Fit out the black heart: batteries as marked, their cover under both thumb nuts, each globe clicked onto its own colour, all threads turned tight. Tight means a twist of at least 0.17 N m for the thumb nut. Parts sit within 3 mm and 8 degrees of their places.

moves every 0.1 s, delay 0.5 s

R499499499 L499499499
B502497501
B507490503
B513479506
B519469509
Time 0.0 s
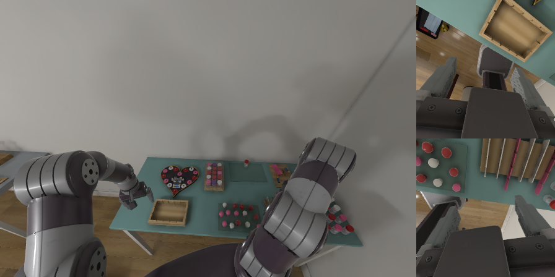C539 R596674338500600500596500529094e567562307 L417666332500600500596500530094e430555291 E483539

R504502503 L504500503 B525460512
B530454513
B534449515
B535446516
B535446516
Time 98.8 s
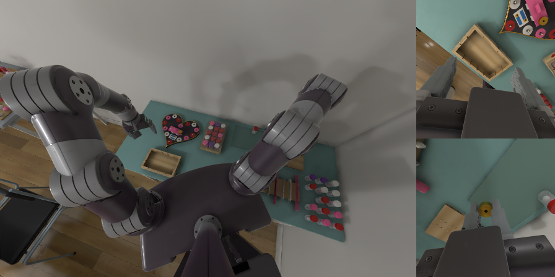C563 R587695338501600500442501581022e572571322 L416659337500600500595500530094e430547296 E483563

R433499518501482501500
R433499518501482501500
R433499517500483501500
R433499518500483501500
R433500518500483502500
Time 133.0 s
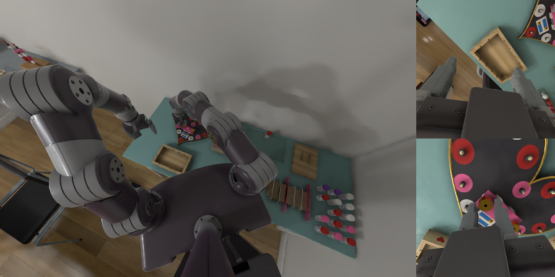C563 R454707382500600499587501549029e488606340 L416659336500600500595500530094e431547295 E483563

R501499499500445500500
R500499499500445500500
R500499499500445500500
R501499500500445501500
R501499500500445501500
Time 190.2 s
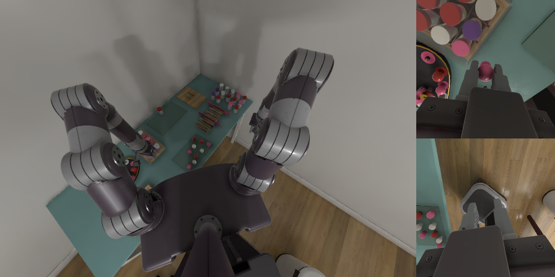C563 R564674350500600500592500461028e552554320 L411696320501600500598499481026e418570311 E483563

L467517495
L484518497500501501500
L495513498
hold
hold
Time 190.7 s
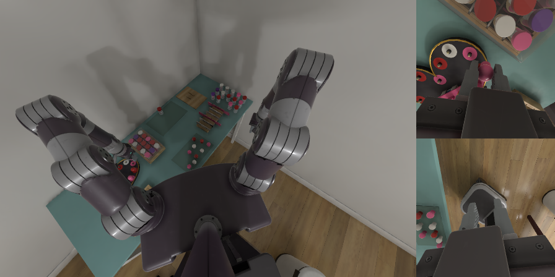C563 R564674350500600500592500461028e552554320 L384699317501600500598499481026e399574304 E483563

hold
hold
hold
hold
Le498499505
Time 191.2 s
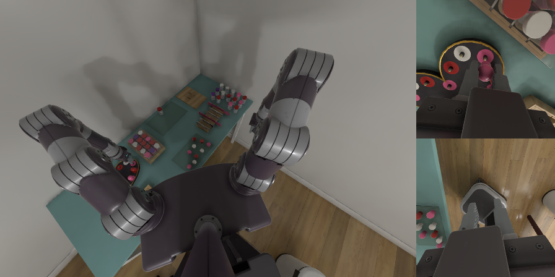C563 R564674350500600500592500461028e552554320 L378705316500600500598500480026e392581302 E483563

L501500499
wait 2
L500506499
L500514498
L499515498500499500500
L500513498
L500511499
L501511499
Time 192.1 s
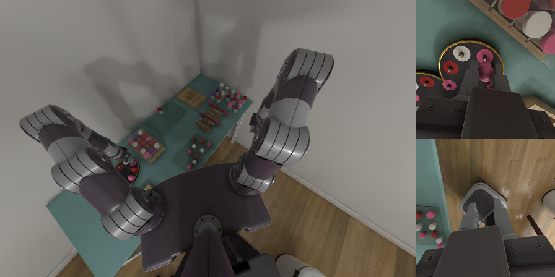C563 R564674350500600500592500461028e552554320 L378705316500600500598500480026e392581302 E483563

L500509500
L500508499
L500508499
L501510499
L501511499
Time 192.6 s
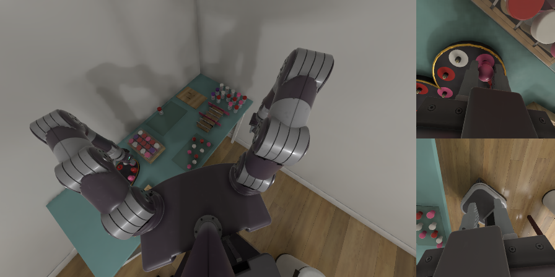C563 R564674350500600500592500461028e552554320 L378713315500600500598500481026e391588304 E483563

L500510499
L500504499
L500499499
L500498499
hold
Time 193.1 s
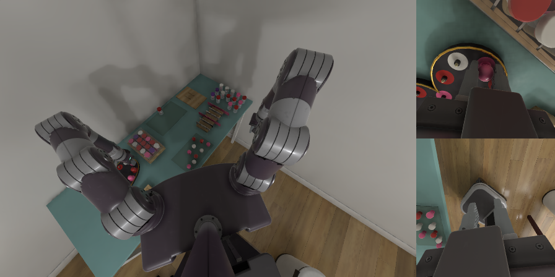C563 R563674350500600500592500461028e551555321 L376715316499600500598501480026e389591305 E483563

hold
L501498498500500500511
hold
hold
hold
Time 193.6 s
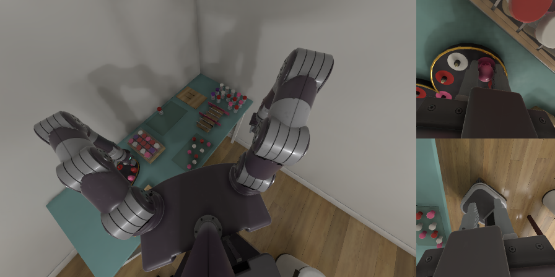C563 R564674350500600500592500461028e552554320 L378715315500600500598500481026e391590304 E483563

L500497500
L500488500
L502478499
L508468499500501500500
L518464500500502500504
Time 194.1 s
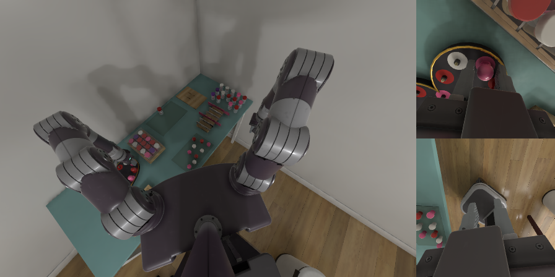C563 R564674350500600500592500461028e552554320 L377715315500600500598500481037e390590304 E483563

L534469501500503500500
L548479500500503499500
L555489500499503499500
L558495500499504500500
L558499500500504500500
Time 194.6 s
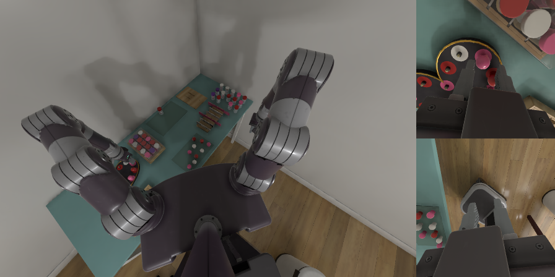C563 R564674350500600500592500461028e552554320 L380704315500600500598500480037e393582303 E483563

L558499501500503500500
L558499501500503499500
L558499501500504499500
L558500500500504499500
L558501499500504499500
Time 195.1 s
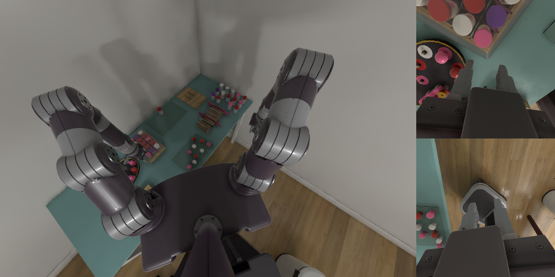C563 R564674350500600500592500461028e552554320 L406696316500600500596500474041e409570308 E483563

L558500499500503499500
L558500500500503499500
L557502500500504499500
L556506500500504499500
L549514500501503499500
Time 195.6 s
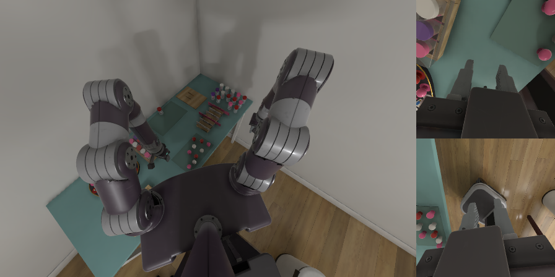C563 R564674350500600500592500461028e552554320 L437696317499600500595501468041e435569315 E483563

L540520500501503499500
L523523499
L509522499500501499500
L501513499
hold
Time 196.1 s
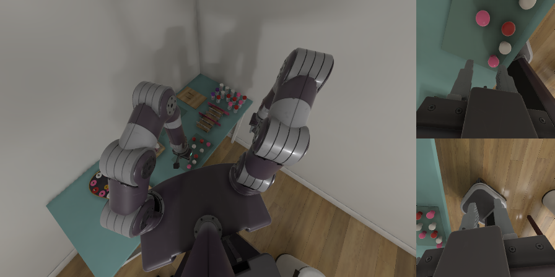C563 R564674350500600500592500461028e552554320 L467698318499600500592501462041e464571314 E483563

hold
hold
L500510500
L499520500
L498523500
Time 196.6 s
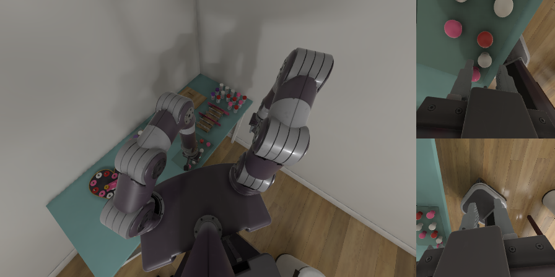C563 R564674350500600500592500461028e552554320 L475708318500600500591500460041e475581315 E483563

L499520499
L499512498
hold
hold
hold
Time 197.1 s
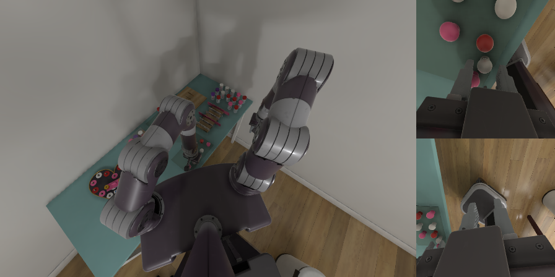C563 R564674350500600500592500461028e552554320 L475713319500600500591500459041e475585316 E483563

L500499499500500500460
hold
hold
hold
hold
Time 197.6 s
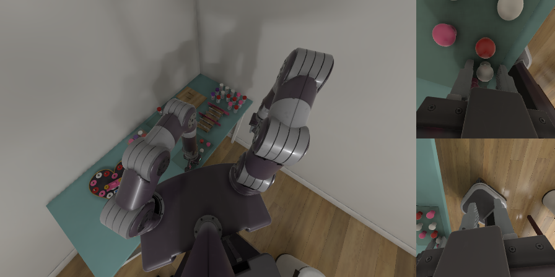C563 R564674350500600500592500461028e552554320 L475718318500600500591500460041e475591318 E483563

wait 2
L499489500
L498477500
L494465499500501500500
L487458499500503500500
L471463499500506500500
L456473499500507500500
L447484499500507501500
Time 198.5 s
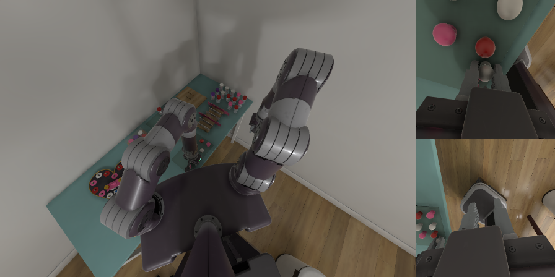C563 R564674350500600500592500461028e552554320 L475716319500600500591500459025e475589317 E483563

L444493500500508501500
L443498500500508501500
L443499499500507501500
L443499499500507501500
L443500499500508501500
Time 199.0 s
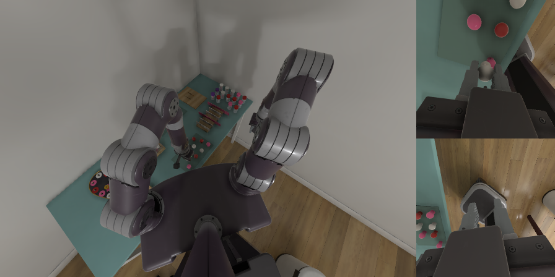C563 R563674350500600500592500461028e551554320 L463698319501600500588499453025e462571314 E483563

L443500499500508501500
L442500499500508501500
L442499500500508501500e458503483
Re499501500 L441498502500508500500e462504479
L441498502500507500500
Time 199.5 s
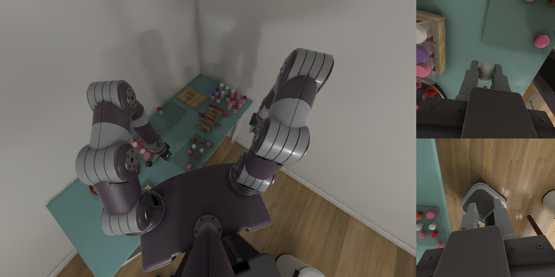C563 R564674350500600500592500461028e552554320 L434696318501600500581499441025e435570314 E483563

L442499500501507500500
L442501498500508501500
L442503499500508501500
L446509499500507501500
L454514499500507501500
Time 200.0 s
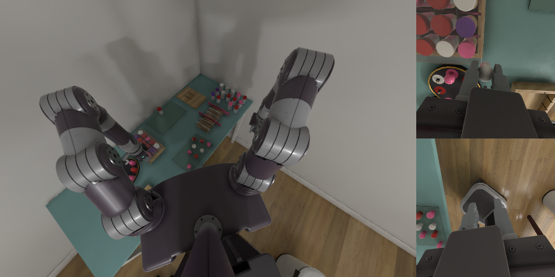C563 R564673350500600500592500461028e552554320 L404696318501600500571499430025e411570307 E483563

L470518499500505501500
L485519499500503501500
L495512499
hold
hold
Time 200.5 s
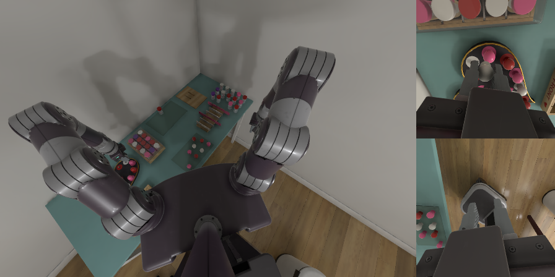C563 R564673350500600500592500461028e552554320 L374697318501600500561499421025e394576299 E483563

hold
L500507499
L500514499
L500515499
L500512499
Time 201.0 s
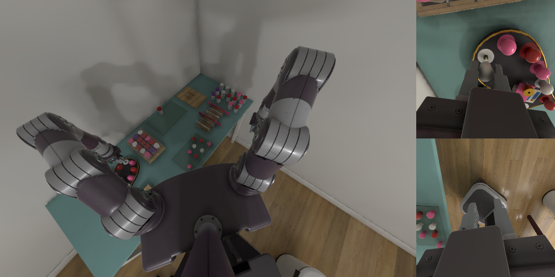C563 R564673350500600500592500461028e552554320 L366704317501600500557499418025e389584298 E483563

L500511499501500501500
L501510499
L501509499
L500508499
L500508499
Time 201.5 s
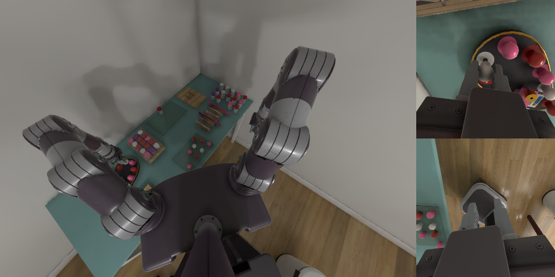C563 R564673350500600500592500461028e552554320 L366709317501600500557499418025e388589299 E483563

L500510499
hold
hold
L500504499
L500499499
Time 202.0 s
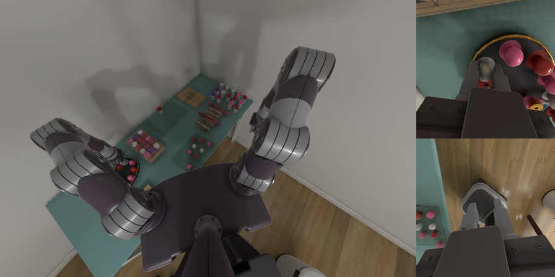C563 R564673350500600500592500461028e552554320 L365714318500600500557500418025e387593300 E483563

L500498499
hold
L501498498
hold
L501498499499500499511
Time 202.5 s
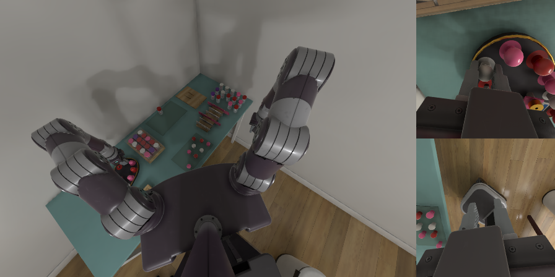C563 R564673350500600500592500461028e551554320 L365714318499600501557501418025e387593300 E483563

L501498499
hold
L500492499
L500483499
L504473500500498500500
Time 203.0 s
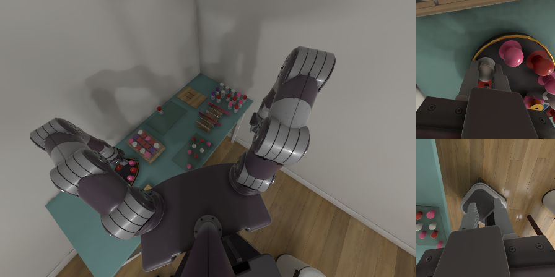C563 R564673350500600500592500461028e552553319 L365714317499600501557501418025e387593300 E483563

L510465500500496500504
L524467501500492500500
L540474503500488500500
L550484504500486500500
L553493504500485499500
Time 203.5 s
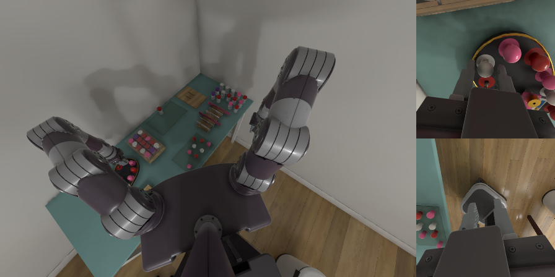C563 R564673350500600500592500461028e552554320 L366710317500600500557500418036e388589299 E483563

L555497504500485499500
L555499503500485499500
L555500503500485499500
L554500504500485499500
L555500504500485499500
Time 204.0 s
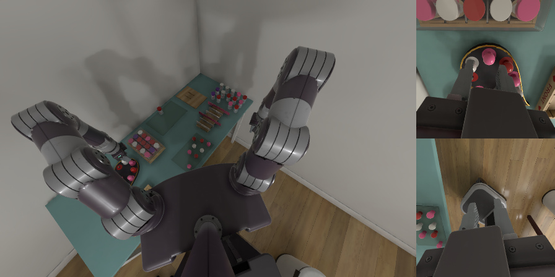C563 R564673350500600500592500461028e552554320 L380696319499600500570501428040e399574301 E483563

L555500504500485499500
L554500503500485500500
L554499504500485500500
L554498506500485500500
L554498507500485500500
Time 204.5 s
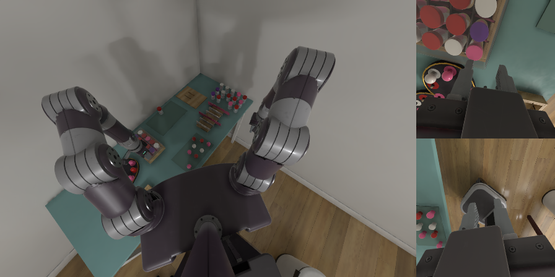C563 R564673350500600500592500461028e552554320 L409695322499600500587501450040e416570309 E483563

L554498506500485499500
L555498507500485499500
L555500507500485499500
L554504506499485499500
L549510507500486499500e538513498
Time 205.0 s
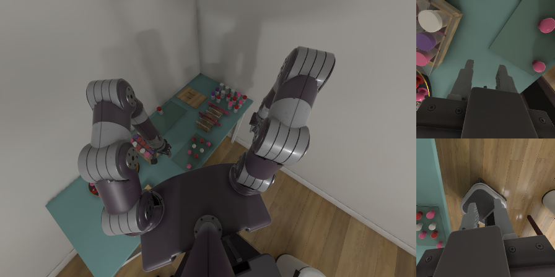C563 R564673350500600500592500461028e552554320 L438696324499600501597501476040e440569316 E483563

L540516506500488500500
L526519505500491500500
L512520503500495500500
L503514501
L501505500501499500500
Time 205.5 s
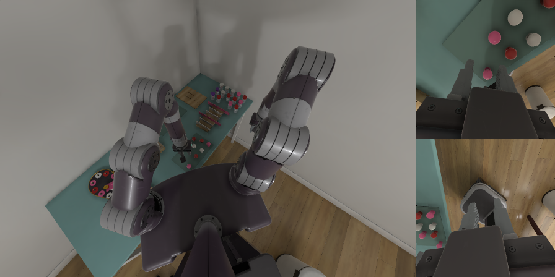C563 R564673350500600500592500461028e552554320 L466697326500600500600500504040e464571317 E483563

Le494504482
L500499499e493504482
hold
hold
L500509500
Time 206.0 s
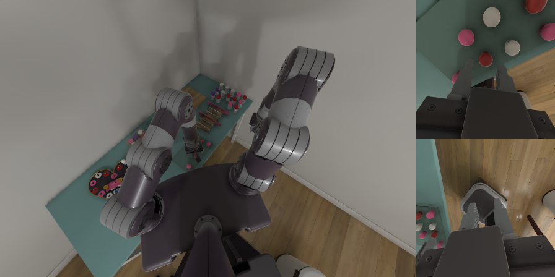C563 R564673350500600500592500461028e551554320 L477707328500600499598500518040e474580318 E483563

L500519499
L499523498
L499521499
L499512499
L499503499
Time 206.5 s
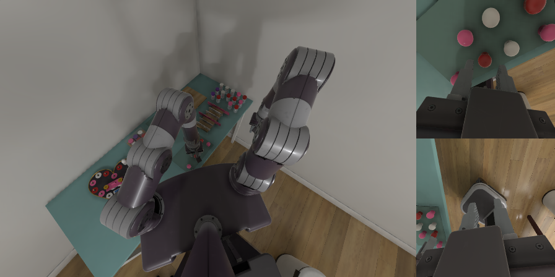C563 R564673350500600500592500461028e551554320 L478707328500600500598500518040e474580318 E483563

hold
L500499499500500499500
L500499499500500499460
Le497501493
Le497501493
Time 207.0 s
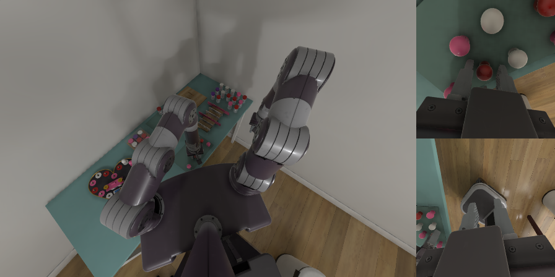C563 R564673350500600500592500461028e551554319 L478717328500600500598500518040e476590321 E483563

Le497501493
Le497501493
Le497501493
Le497501493
Le497501493
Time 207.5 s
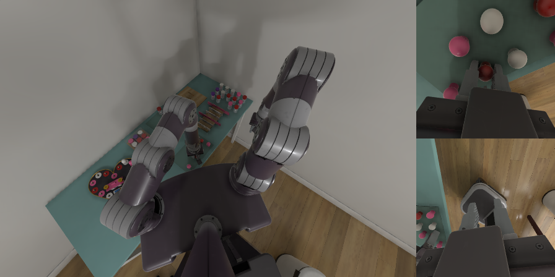C563 R564673350500600500592500461028e551554320 L478717329500600500598500518025e476590321 E483563

Le497501493
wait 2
L499490499
L499481499
L498478499
L496480498500500500500
L495482498
L496482499
L494481499
L481480497500501500500
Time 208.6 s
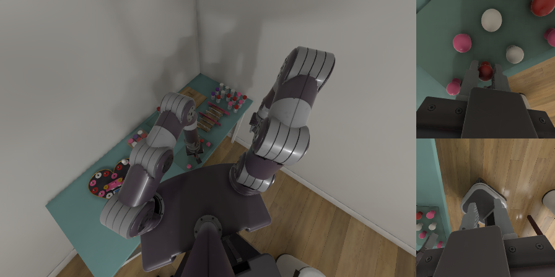C563 R564673350500600500592500461028e551554320 L478712328500600500598500518025e475586320 E483563

L468480494500502500500
L459483493499503500500
L450489492499503500500
L444494492500502500500
L438496492500502500500
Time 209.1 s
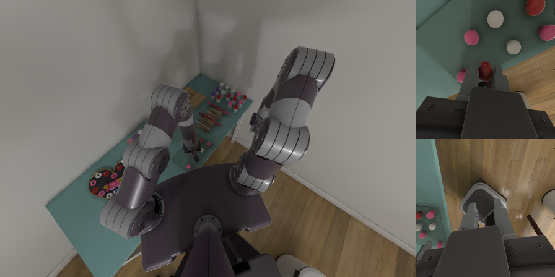C563 R564673350500600500592500461028e551554320 L474701328500600501598500518025e472576317 E483563

L436498491500503501500
L435499490500503501500
L435499490500503501500
L434500490500503501500
L434499491500503501500
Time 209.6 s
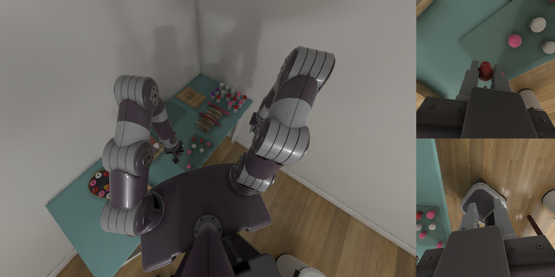C563 R564673350500600500592500461028e552554320 L450696324501600501599499514025e452569319 E483563

L434499491500503501500
L432498492500503501500
L432497493500503500500
L431497494500503499500
L433500492501503500500
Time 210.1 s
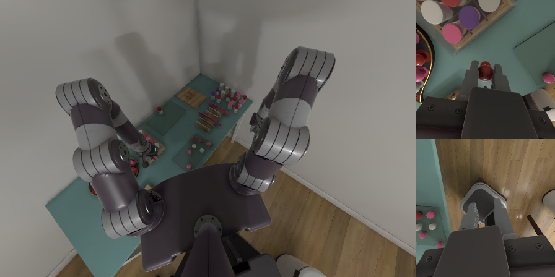C563 R564673350500600500592500461028e552554320 L416696318501600501600499508025e420569314 E483563

L437505488500503501500
L444509491
L455514493499502501500
L473518495
L488517497500501502500
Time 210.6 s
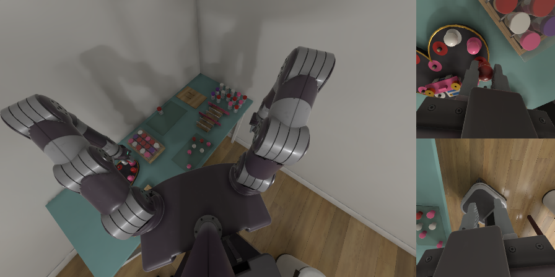C563 R564673350500600500592500461028e552554320 L381695313502600501600498502025e396571301 E483563

L497510499
L500503500
hold
hold
L500507500
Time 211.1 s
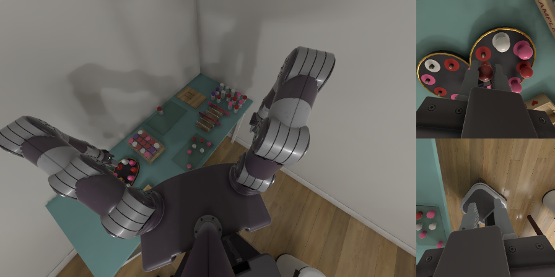C563 R564673350500600500592500461028e553554320 L359702309502600500600498499025e383581293 E483563

L500514500
L500515500
L501512499
L501511499
L501510499
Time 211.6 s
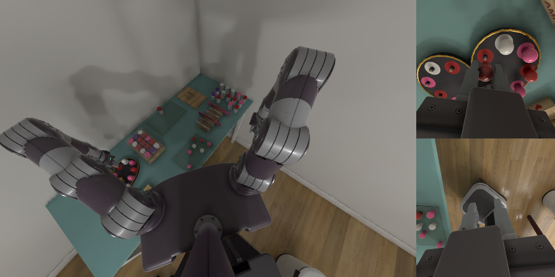C563 R564673350500600500592500461028e552554320 L358704309500600500600500498025e382584294 E483563

L501509499
L500508499
L500509499
L501511499
hold
